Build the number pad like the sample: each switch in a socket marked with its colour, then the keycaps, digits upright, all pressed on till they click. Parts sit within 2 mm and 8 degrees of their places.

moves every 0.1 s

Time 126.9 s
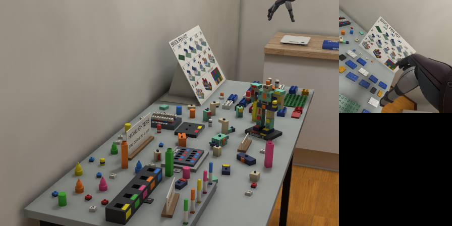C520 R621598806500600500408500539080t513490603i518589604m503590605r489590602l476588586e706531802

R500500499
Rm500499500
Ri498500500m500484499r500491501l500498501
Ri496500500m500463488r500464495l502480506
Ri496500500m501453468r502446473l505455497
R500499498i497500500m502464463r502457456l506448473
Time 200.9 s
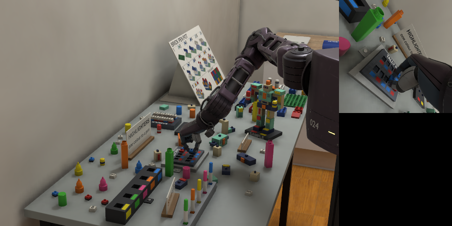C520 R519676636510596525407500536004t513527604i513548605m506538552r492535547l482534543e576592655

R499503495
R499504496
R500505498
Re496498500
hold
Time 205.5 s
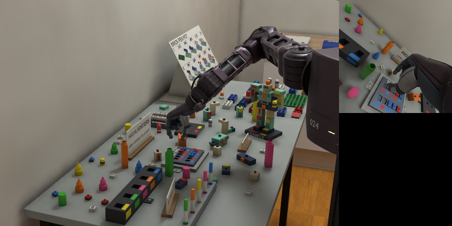C520 R508659623500600501408500538015t512520604i513559606m506536562r492534555l482532550e576591655

R465478470500503500500
R462488469500503500500
R460499467500503500500
R460509467500503500500
R461514467500503500500
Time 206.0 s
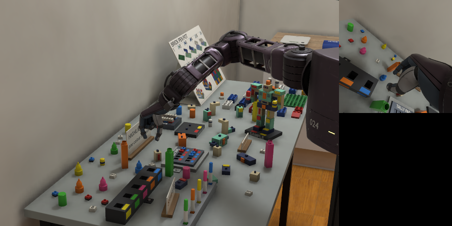C520 R486653605501600500410501544015t512520604i513559606m506536562r492534555l482532550e550593646

R462517468500503501500
R461517468500503501500
R462517468501503501500e461507463
R462517468501503501500e463506459
R461517469500503501500
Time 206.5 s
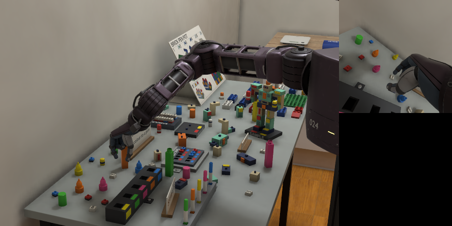C520 R467661590501600501413500549015t512520604i513559606m506536562r492534555l482532550e528597627

R461518469
R464520470500502501500
R467523472500503501500
R474522479
R482519486500501501500
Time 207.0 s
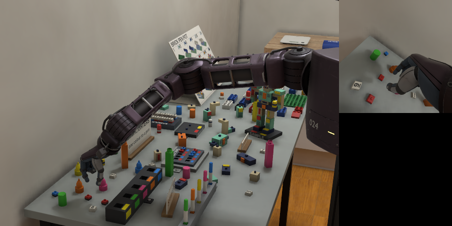C520 R447673574501600500415501553015t512520604i513559606m506536562r492534555l482532550e516605603

R492510494
hold
hold
hold
hold
hold
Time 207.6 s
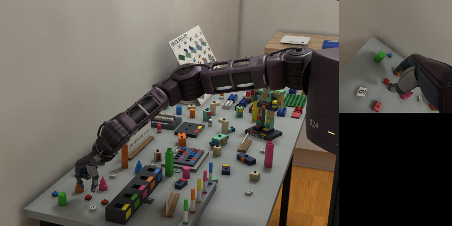C520 R444676572500600500415500553015t512520604i513559606m506536562r492534555l482532550e515607599

hold
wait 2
R502510501
R503520501e500508494
R503518500
R501510500500500500500
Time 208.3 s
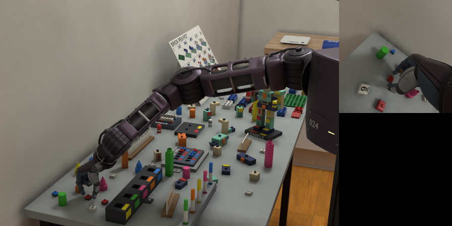C520 R445681573500600500415500553015t512520604i513559606m506536562r492534555l482532550e515609597

hold
hold
hold
Rt500504500i500494500
hold
Rt500504500i500494500
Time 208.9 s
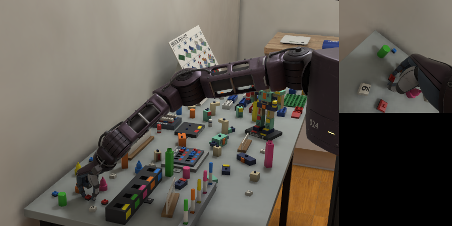C520 R445683573500600500415500553010t513523604i513555606m506536562r492534555l482532550e515610597

Rt500504500i500493500
Rt500504500i500494500
Rt500504500i501493499
Rt500502499
Rt501508497i502490496m500500499r500500499l500501499
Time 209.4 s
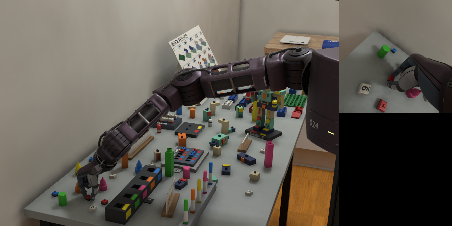C520 R445683573500600500415500553005t512525605i513549606m506536562r492534555l482532550e515610597

Rt502514495i503486494m500500497r500500497l501500498
Rt502516495i503486494
R501498500i502487495m500500497l501500498
R501495500m500500497r500500498l501500498
R501486500r500500498
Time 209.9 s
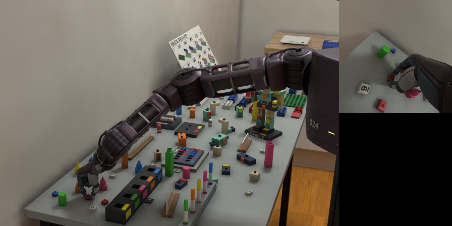C520 R445683573500600500415500553003t512526604i515548605m506536559r492534552l483533547e515610597

R502474500i501486494m500500497r500500498l500500498
R506466504
R513462511500499500500t503514495m500500497r500500498l500500498
R523465520500498500500
R531473528500497500500e519481546
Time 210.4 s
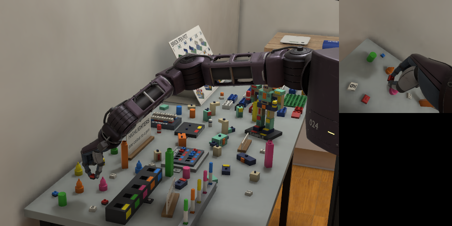C520 R448668576500600500415500552003t512527604i515548605m506537554r492534550l483533545e518601610

R536480533500497499500m500501499r499501498l500501499e525483548
R538484534500497499500
R539484535500497499500
R539485535500496499500
R538485534500496499500t504514496r500501499l500501500
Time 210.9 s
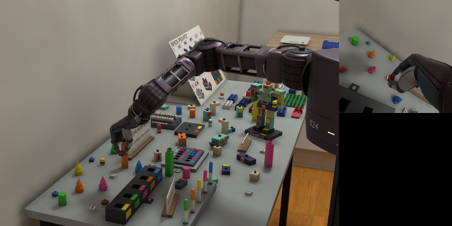C520 R469657595500600500412500547003t513526604i515548605m506537553r491534548l482534543e534595634

R538485534500497500500
R538485535500497500500
R538485535501497499500
R537492533500497499500
R535504531500497500500
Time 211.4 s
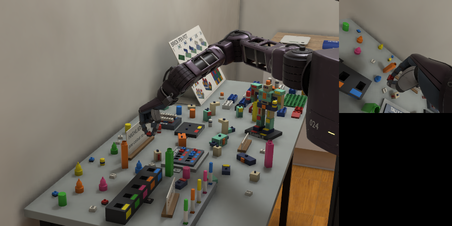C520 R488650614500600500409500541004t515526604i515548605m506538553r491535547l482534543e559592650

R531518528500497500500
R526531524500497499500
R523539521500498499500
R523542521500498500500
R521538518500498500500
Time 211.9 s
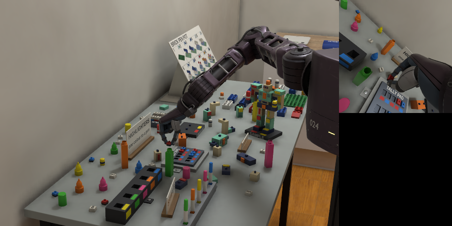C520 R503666627500600500407500537004t515526604i515548605m506538553r491535547l482534543e573590654

R516530513
R509519507t501515495i501487495r500501500l500501499
hold
hold
R500499499
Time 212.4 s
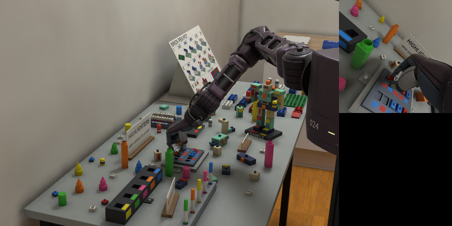C520 R507675631500600500407500536004t515527604i514548605m506538553r492536547l482535542e574591655

hold
R500501499501498500500
R499504498501497500500
R498506498500497500500
R498506499500498500500
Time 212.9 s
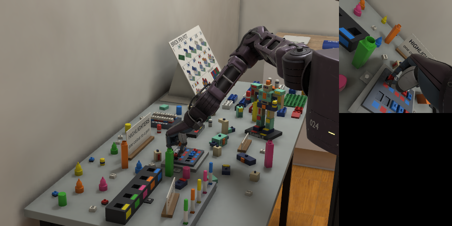C520 R507677631500600500406500533004t515527604i514548605m506538553r492536547l482535542e573591654

R500504499
hold
R500500499
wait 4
R499499498
hold
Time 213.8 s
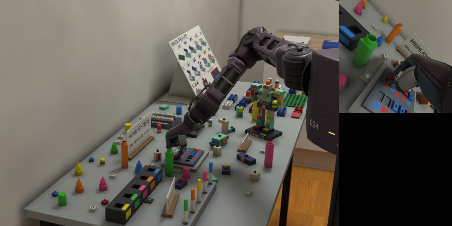C520 R507678631500600500405500532004t515527604i514548605m506538553r492536547l482535542e572591654

hold
R500500499
hold
Rt501511496i501490496
R501501500t500504499i500496499
Rt500499500i500501500
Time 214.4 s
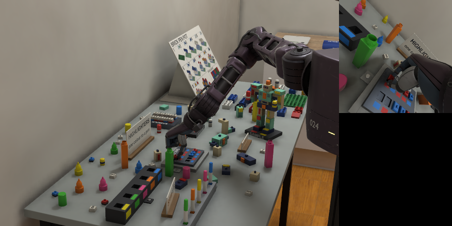C520 R507678631500600500405500532004t514526604i514549606m506538553r492536547l482535542e572591654

Rt500497500i500503500
Rt500495500i500505500
Rt499493500i499510500m500500502r500498502l500499503
Rt499496500i499510499m500499506r500497503l501497503
Rt499499500i499508499m500499507r500499505l500499504
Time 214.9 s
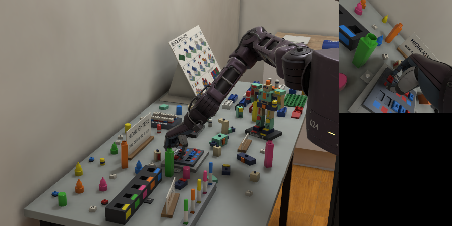C520 R507678631500600500405500532016t514519604i513559605m506537557r492534550l482533545e572591654

R500498499t499501500i499503500m500499506r500500504l501498503
R500491499i499499500m499500504r500500503
R502485498499501499500l501499502
R508488495497502493500i500498500r500500502e511501503
R512494492495503488500r500500502
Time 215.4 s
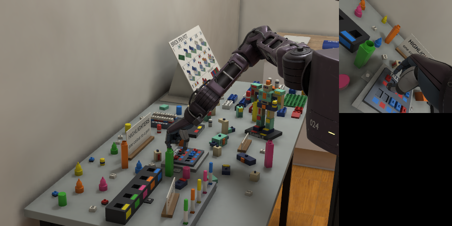C520 R509674630507600498406507534015t513520604i512560605m505536562r492534554l482532548e575591655

R509498493496502490500l500500501
Rr500500501
Rr500500501
R500500499l500501501
hold
R500502499
R500504499
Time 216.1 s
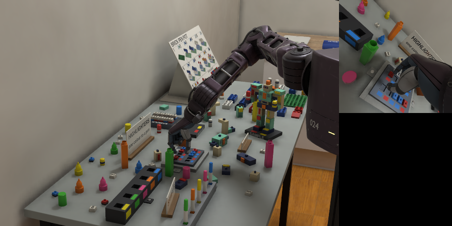C520 R511674629513599495407514535015t513520604i513559605m505536562r492534556l482533550e575590655

R500507499501500500500
R501510499
R501512499
R502514499i500500501
R502512499
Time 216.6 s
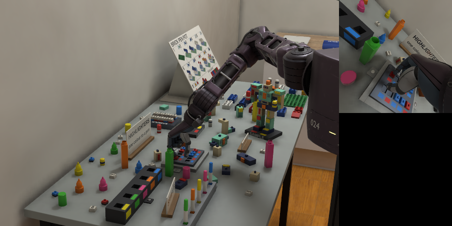C520 R510676629511599496407512535014t513520604i512557604m505536562r492534556l482533550e573591654

R503511499
Ri500502502
hold
R504509498i500504503
R502501499
R499491500500500498500
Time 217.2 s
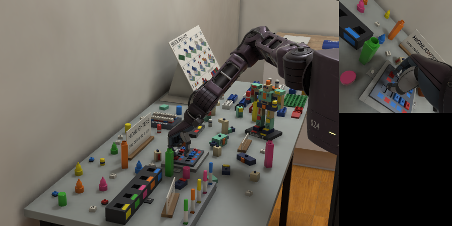C520 R510676629511599496407512535014t513520604i513558606m505536562r492534556l482533550e573591654

R491482505504500504500i501503501
R482475511508500510500i500500499
R473472517508500508500i500498499
R465470522507501502500
R461471525507502498500e483501497
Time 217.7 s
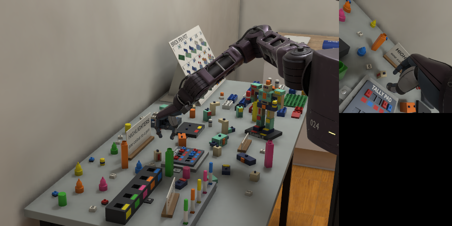C520 R497662638503600508407500537015t513520604i513559606m505536562r492534556l482533550e574590654

R459474526507502497500e478505494
R457478527508501498500
R459482526508501498500
R465488521506501498500
R474493516505501498500
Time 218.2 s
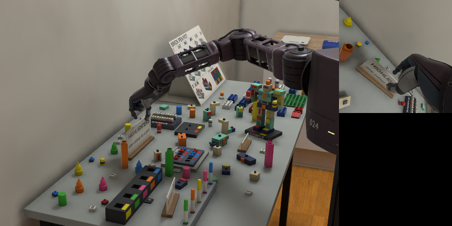C520 R477653652509598519408501539015t513520604i513559606m505536562r492534556l482533550e560592651

R487497509
hold
hold
hold
R500500499
hold
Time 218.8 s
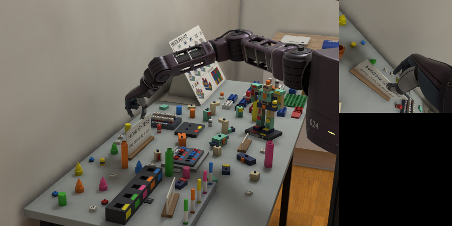C520 R475652653509597520408500539015t513520604i513559606m505536562r492534556l482533550e557592649

B499498505
B496492518
B493484536
B491478551
B489475559
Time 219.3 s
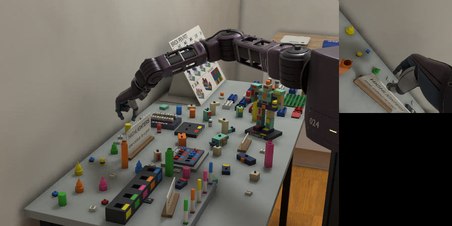C520 R465652646507597521405500530015t513520604i513559606m505536562r492534556l482533550e547592649

B489475559
B490478551
B493484537
B497492519
hold
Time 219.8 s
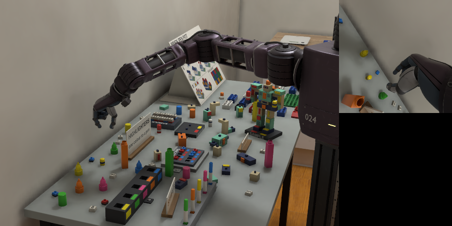C520 R451653630503597522401500514015t513520604i513559606m505536562r492534556l482533550e531592647

hold
hold
hold
R491509504
R482518507
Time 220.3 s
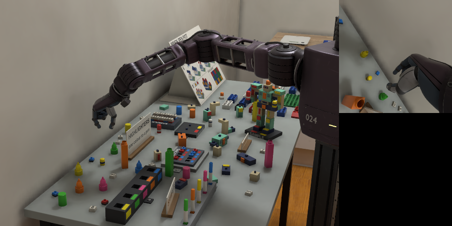C520 R450654631503597522401500514015t513520604i513559606m505536562r492534556l482533550e531592646

R476528508502500500500
R474533508504501500500
R478531507505501500500
R485523505505501500500
R494512502
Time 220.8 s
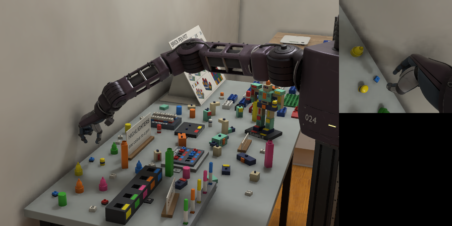C520 R438669635505596528401500516015t513520604i513559606m505536562r492534556l482533550e519597634

R499503500
hold
hold
R502500499493500501500
R503503499485499502500
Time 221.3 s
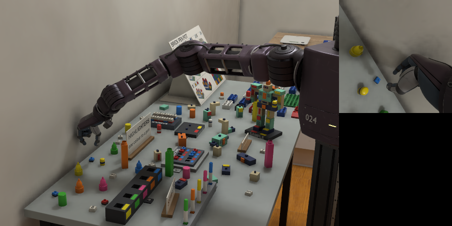C520 R438670635504596528401500516015t513520604i513559606m505536562r492534556l482533550e519598634

R503508500480499503500
R503514500481499503500
R502519500488499503500
R501522499
R502520498
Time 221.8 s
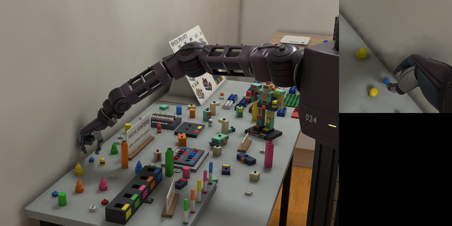C520 R438678635500600500401500514015t513520604i513559606m505536562r492534556l482533550e520601634

R502515499
R502509499
R501504499
hold
hold
